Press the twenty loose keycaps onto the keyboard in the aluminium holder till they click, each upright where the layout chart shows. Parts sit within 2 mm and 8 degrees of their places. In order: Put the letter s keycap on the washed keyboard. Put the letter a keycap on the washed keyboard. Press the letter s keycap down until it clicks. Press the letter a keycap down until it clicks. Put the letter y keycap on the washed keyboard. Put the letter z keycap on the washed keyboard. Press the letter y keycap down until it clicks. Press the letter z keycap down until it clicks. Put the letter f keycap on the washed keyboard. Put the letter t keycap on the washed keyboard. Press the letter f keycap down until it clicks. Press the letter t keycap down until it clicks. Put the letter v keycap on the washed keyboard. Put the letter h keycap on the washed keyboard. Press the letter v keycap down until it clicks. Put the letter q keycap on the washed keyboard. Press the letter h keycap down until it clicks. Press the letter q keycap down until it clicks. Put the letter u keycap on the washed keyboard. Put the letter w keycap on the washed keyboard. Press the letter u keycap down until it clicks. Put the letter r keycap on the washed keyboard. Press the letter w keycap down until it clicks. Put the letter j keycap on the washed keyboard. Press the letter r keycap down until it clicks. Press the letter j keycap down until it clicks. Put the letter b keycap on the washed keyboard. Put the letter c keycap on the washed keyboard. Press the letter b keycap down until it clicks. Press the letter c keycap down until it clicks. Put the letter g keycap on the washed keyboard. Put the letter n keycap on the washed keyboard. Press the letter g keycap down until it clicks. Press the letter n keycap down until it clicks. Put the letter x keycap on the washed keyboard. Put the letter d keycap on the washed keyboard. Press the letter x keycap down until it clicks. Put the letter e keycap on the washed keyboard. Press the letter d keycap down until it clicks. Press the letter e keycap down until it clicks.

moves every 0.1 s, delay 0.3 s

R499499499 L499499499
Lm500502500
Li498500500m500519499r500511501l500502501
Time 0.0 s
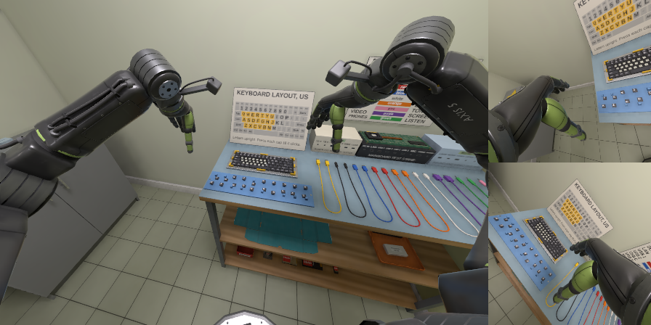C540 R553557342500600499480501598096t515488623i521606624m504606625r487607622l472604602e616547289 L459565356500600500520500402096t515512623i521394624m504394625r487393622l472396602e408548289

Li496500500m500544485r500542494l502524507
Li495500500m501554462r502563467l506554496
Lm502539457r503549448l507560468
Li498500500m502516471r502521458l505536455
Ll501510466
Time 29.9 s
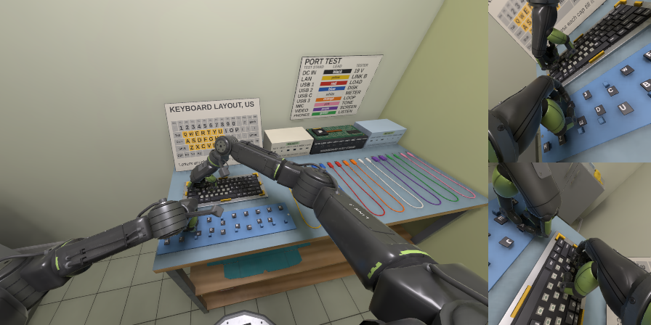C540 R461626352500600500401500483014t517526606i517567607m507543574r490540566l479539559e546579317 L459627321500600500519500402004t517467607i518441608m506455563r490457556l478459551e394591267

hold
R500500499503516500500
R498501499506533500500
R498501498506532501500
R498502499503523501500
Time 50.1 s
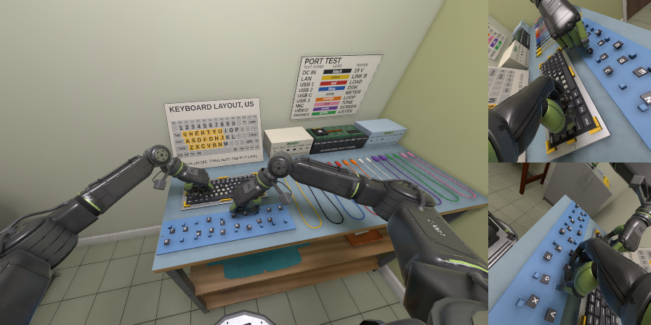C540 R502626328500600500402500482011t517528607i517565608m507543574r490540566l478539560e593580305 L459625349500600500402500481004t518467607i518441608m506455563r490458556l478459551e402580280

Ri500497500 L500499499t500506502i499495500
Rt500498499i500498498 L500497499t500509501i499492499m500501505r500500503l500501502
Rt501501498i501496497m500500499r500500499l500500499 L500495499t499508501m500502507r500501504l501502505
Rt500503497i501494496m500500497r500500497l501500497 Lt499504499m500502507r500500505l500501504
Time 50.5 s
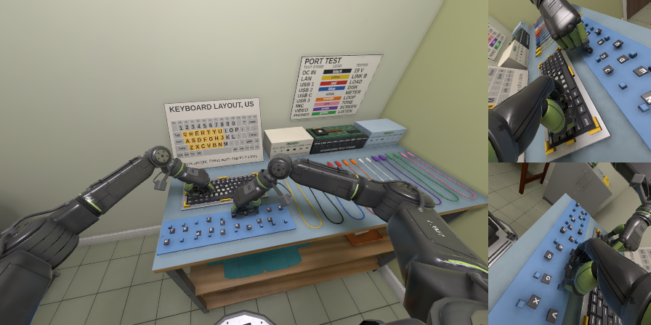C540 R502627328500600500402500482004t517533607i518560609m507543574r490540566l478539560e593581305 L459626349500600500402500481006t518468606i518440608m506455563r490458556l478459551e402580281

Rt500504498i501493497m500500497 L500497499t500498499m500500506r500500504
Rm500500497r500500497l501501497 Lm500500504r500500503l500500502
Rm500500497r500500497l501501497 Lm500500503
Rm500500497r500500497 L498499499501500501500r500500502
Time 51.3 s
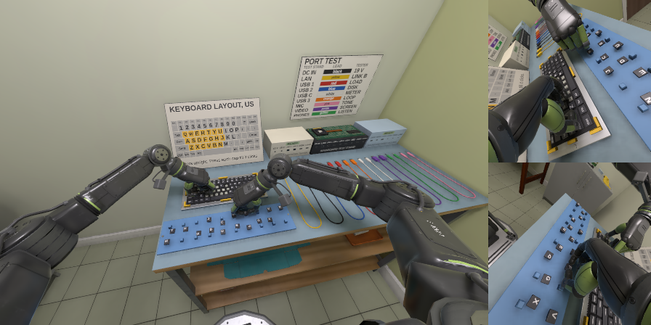C540 R502627328500600500402500482003t518533606i518559608m507544568r490540561l479540555e593581305 L459625349499600500402500481015t517474607i517432607m506457574r490458564l478460557e402580280

R500493499 L500507499r500501501
R500493499m500501498r499501498l500501499 L500508499i500500501r500501501
R500494499 L499509498
R500496500 L498511498
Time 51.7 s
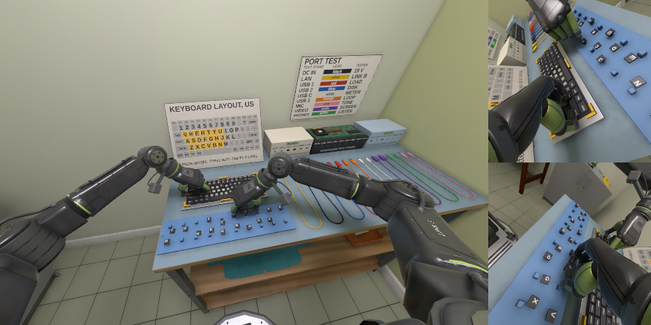C540 R502626328500600500402500482003t518533606i518559608m507544565r490541558l479540552e593580305 L453625349490599507402492481014t517474607i517432607m506457574r490459565l479461559e398579278

Rr500501499l500501499 Li499498504
hold
R499499499 Li499497505
Li499496505
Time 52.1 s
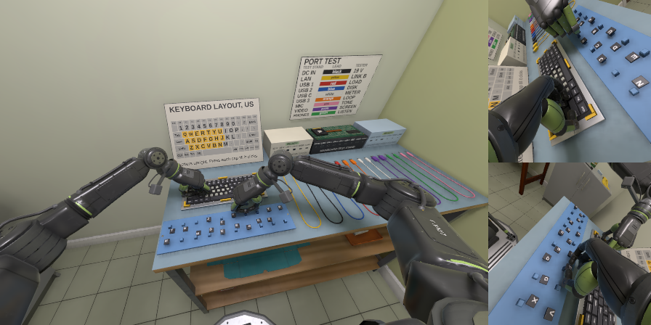C540 R502624328500600500402500482004t518533606i518559608m507545563r490542556l478541551e593580306 L453626349491599508402493481013t517474607i518434605m506457574r490460566l479461560e398579279

Li499495505
Li499495506
R498498504 L497505498i499494506
R494496512 L498495498
R488495521 L497490491t500498499i500500501e493492497
R481495528 L494488480499500500500t500495498i501505497m500500498r500500498l500500498e484493489
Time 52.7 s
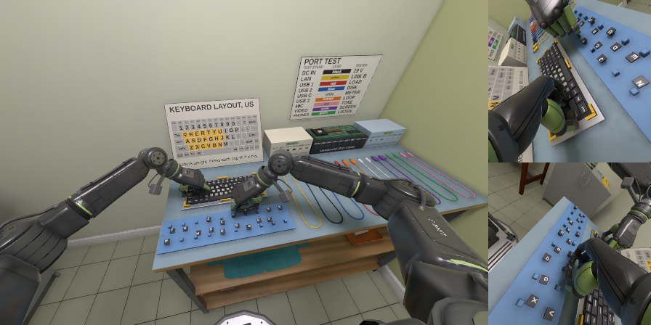C540 R502624328500600500402500482004t518533606i518559608m507545563r490543556l478542551e593580306 L453626350492599508402493481013t517474607i518435606m507457574r490460566l479461560e398580279

R472495531 L488489467498500498500t500498500i500503497m500499500r500499500l500501500e475498477
R462497531501499500500 L484493454497501496500m500500501r500500501e470502468
R456500528 L482496449497502495500r500500501e469501463
R456503523 L483501451497501495500l501500500
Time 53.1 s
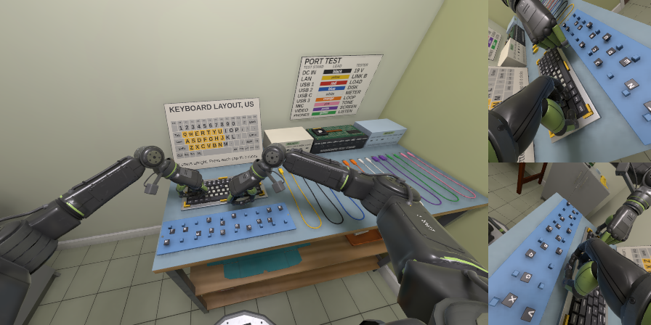C540 R497623337500600499402500482004t518533606i518559608m507545563r490543556l478542551e586579309 L451623345491599506402492481011t517472606i518434608m507457574r490460566l478461559e395577276

R462503518 L487504459497501496500
R471504512 L491506469497501497500
R482504508 L495505480
R493502504 L498504490
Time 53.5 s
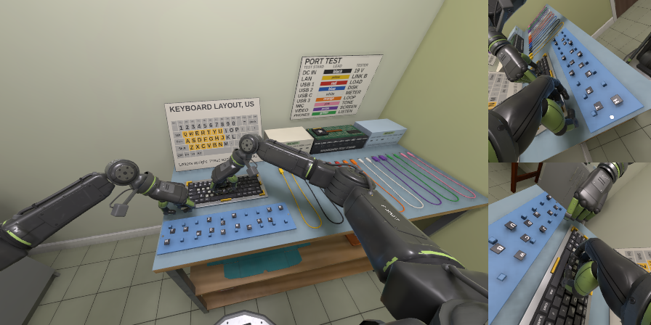C540 R479623350501600499402501481004t518533606i518559608m507545563r490543556l478542551e564578317 L445621324497600503401498483011t517471606i517434607m507457574r490460566l478461559e382577260

R499500501 L500502496
R500500500 L501500498
hold
hold
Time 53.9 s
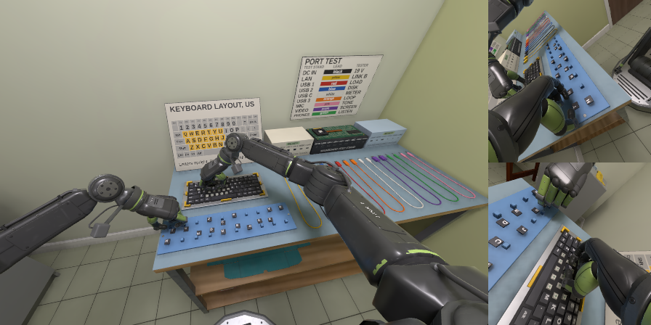C540 R470624354501600500402501481004t518533606i518559608m507545563r490543556l478542551e554578318 L442624315500600500401500484011t517471606i517434607m507457574r490460566l479461559e378578252

hold
hold
hold
R503499499 L502499500
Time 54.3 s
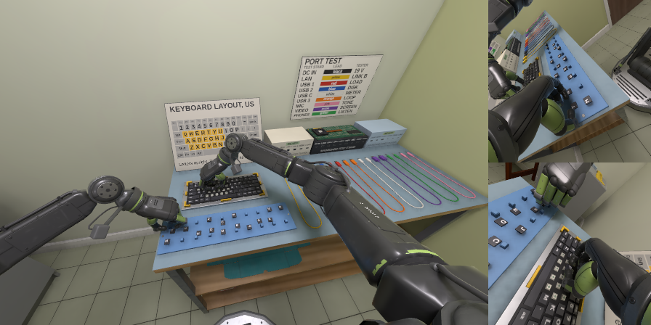C540 R470625354501600500402501481004t518533606i518559608m507545563r490543556l478542551e553578317 L442625315500600500401500484011t517471606i517434607m507457574r490460566l479461559e377578251

hold
hold
hold
hold
hold
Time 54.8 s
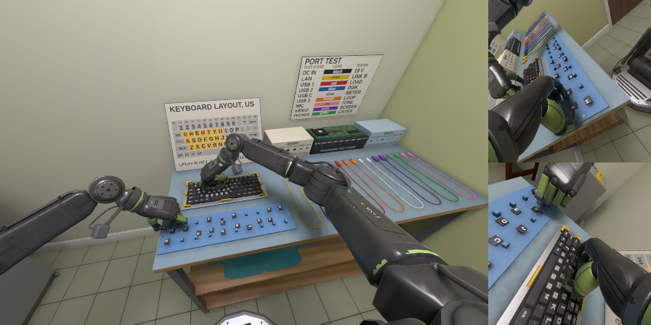C540 R470625354500600500402501481004t518533606i518559608m507545563r490543556l478542551e554578317 L442625315500600500401500484011t517471606i517434607m507457574r490460566l479461559e377578252

hold
R500501499500499500500 L502503499500501500500
R500503498 L502507499500502500500
R500504498 L501508499
R501502499t500502499i501495497 L501506499t500495500i500505500
R501501499t500501499i500498499 L501504499
Rt500499500i500501500 Li501505500
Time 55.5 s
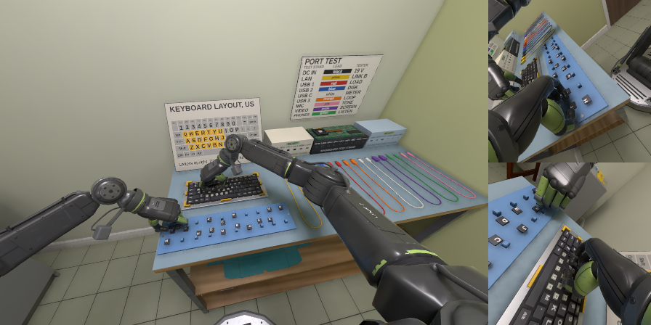C540 R470626354501600500402501480004t518533606i518559608m507545563r490543556l478542551e553578317 L442627315500600500401500486011t517471606i517434607m507457574r490460566l479461559e378579252

R501500499t500497500i500504500 Li501505500
R501499499t500494501i499506500 Lt500499500i501505500
R501497499t499494500i499508500m500499505r500500503l500499504 Lt500503500i500501500
R501494499i499505500m500500506r500499503l500499503 Lt500499498i500502498m500500499r500500499
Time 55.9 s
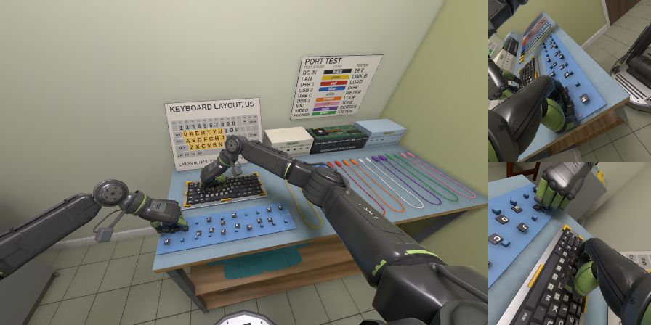C540 R470627354501600500402501480005t518532606i518560608m507545563r490543556l478542551e553579317 L442629315500600500401500486003t517467606i518439608m507457574r490460566l479461559e378580252

Rm500500506r500498507l501498505 Lt501496497i501503497m500500497r500500497l500500498
Rm500500506r500499504l500499502 Lt501493497i501506497l501500497
Rl500500502 Lm500500497r500500497
Rm499500503r500500502l500500502 Li501507497m500500497r500500497l501499497
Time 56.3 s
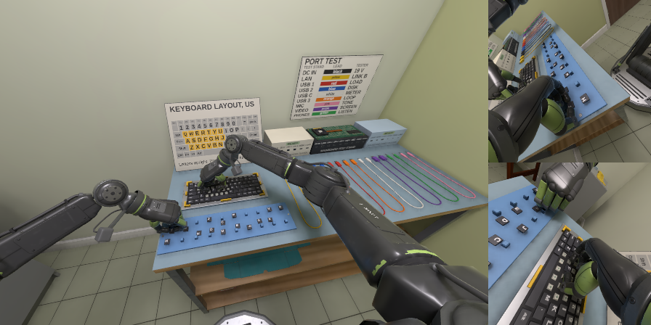C540 R470626354501600500402501480015t517526606i517568608m507544568r490542559l478541554e553579317 L442628315500600500401500486004t517468606i518441607m507457574r490460566l479461559e378580252

R503498500501499500500 Lm500500497r500500497
R513497503506499497500m500500501r500500502e510493502 L501498499m500500497r500500497l500500498
R521497505510500494500r500500502l501500502 L502497499m500500497r500500497l500500498
R516500503507500495500 L502494499
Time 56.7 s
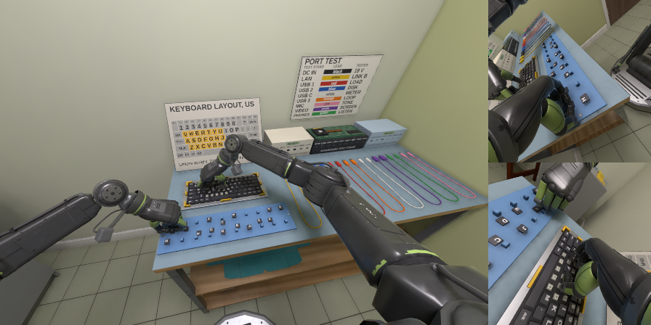C540 R470626354501600500402501480015t517526606i517568608m506544573r490541563l478540557e553579317 L442628315500600500401500486003t518467606i519441608m507457570r490460562l479461555e378580252

R507505500 L502491498m500500497r500499498l500499498
R502507500 L501489499
R501507500 L501489499
R502508499 L501491499m500499498r499499499l500499499
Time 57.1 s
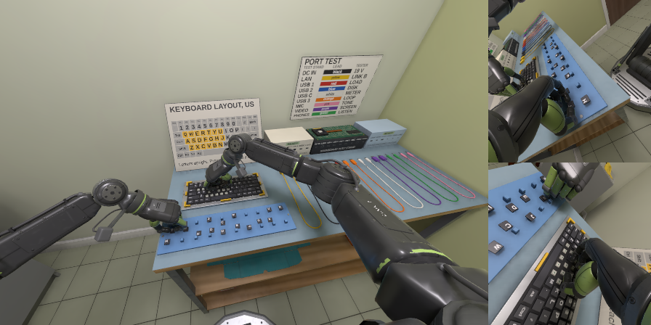C540 R476626356507599510402509480015t517526606i517568608m506544574r490541565l479540559e558576318 L442627315500600500401500486003t518467606i519441608m507457566r490460559l479460553e378580252

R503510499 L501494500
hold
Lm500499500r500499499l500499500
Ri499503503
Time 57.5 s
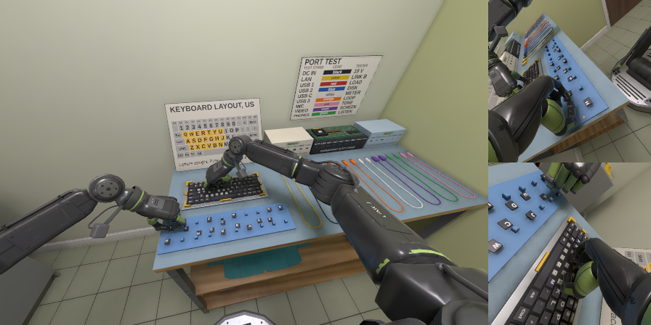C540 R476627356506599511402508480014t517526606i518566606m506544574r490541565l479540559e558577318 L442623315500600500401500486004t518467606i519441608m507456563r490459557l479459551e378578252

Ri499503504
Ri499504504
R504509500i499504505
R504511500i499505505
Ri499505505
hold
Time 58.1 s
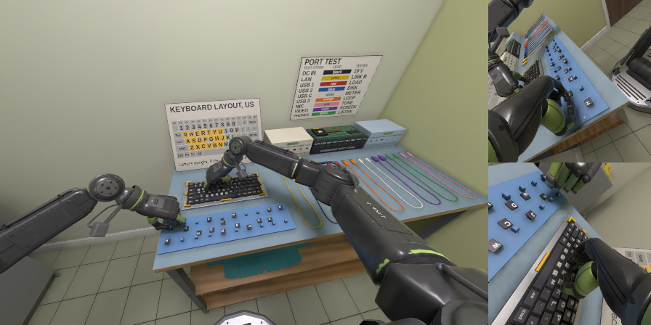C540 R476628356505599510402507480014t517526606i518566605m506544574r490541565l479540559e558578318 L442623315500600500401500486004t518467606i519441608m507455563r490458556l478458551e378578253

Ri498506506
hold
R504509499
R503499499i498507506
R503490498i499503503 L502499502
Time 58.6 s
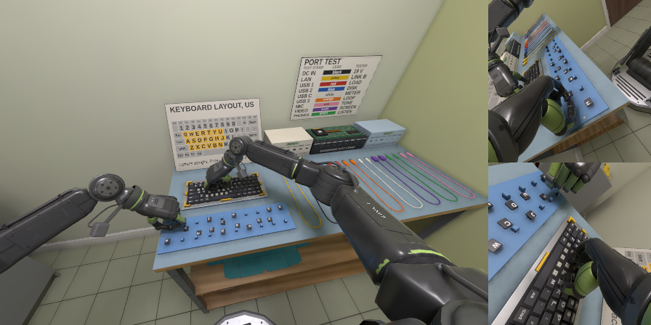C540 R475628357505599510402507479014t517526606i518566606m506544574r490541565l479540559e558578318 L442623315500600500401500486004t518467606i519441608m507455563r490458556l478458551e377578253

R510488494500500499500t501504499i501497498m500500499 L507497509
R521489489499500500500t501506499i502491495m500500497r500500497l500500498 L514494519500499500500
R534492483498501501500t501506498i502492495 L522494531
R543495478498501502500t500499501i500499500m500500501r500499501l500499501e547500490 L528495540500499500500
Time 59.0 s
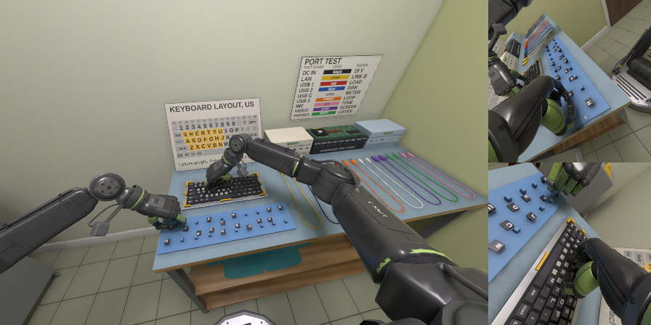C540 R477625355506599510402508479016t517526606i516570611m506544574r490541565l479540559e559577318 L443623315500600500401500486004t518467606i519441608m507455563r490458556l478458551e378578252

R547497477497501502500i499504502r500500502l500500502 L531497544500498500500
R548498476496500502500r500500502 L531498545e536497541
R547500476496500502500m500500501r500500501 L530500546501499501500
R546500476497500502500l501500500 L529501545501498501500
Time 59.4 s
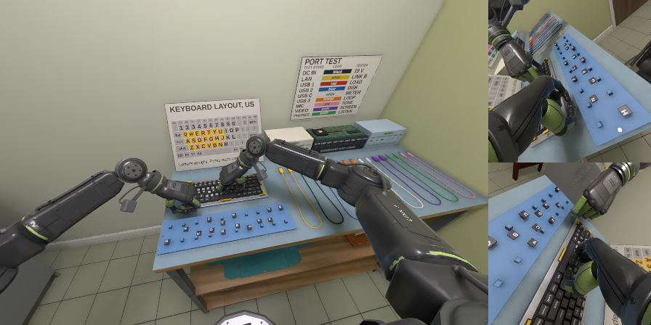C540 R492622348505600508402506480008t518530606i518563607m506544573r490540565l478539559e574577315 L453621330500600499401500484004t518467606i519441608m507455563r490458556l478458551e386580265

R541501478497500502500 L526502540
R535503482497500501500 L522503533
R525503486 L516503525502499500500
R516502491498500500500 L510504517
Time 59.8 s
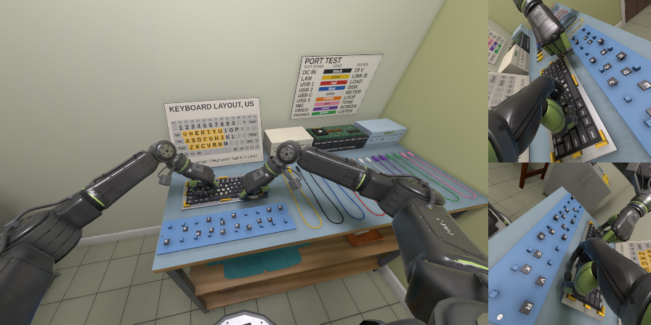C540 R512622337501600503402502480012t518528607i517566608m506544574r490540566l479539559e595577305 L465621350500600499402500482004t518467606i519441608m507455563r490458556l478458551e404578282

R508501495 L504503509
R504500497 L501501504
R501500498500500500500
hold
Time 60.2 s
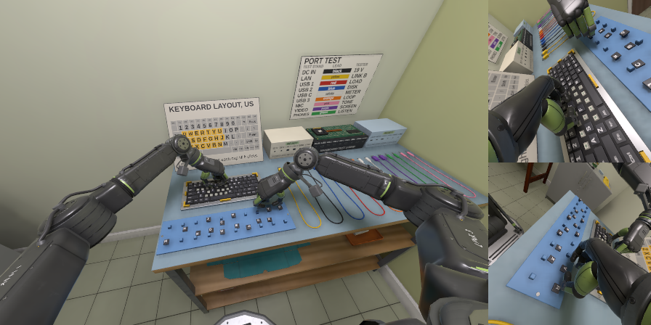C540 R522624332500600500402500481012t518528607i517566608m506544574r490540566l479539559e605576297 L472623361500600499402499481004t518467606i519441608m507455563r490458556l478458551e418576290

hold
hold
hold
hold
R497499498 L498499498
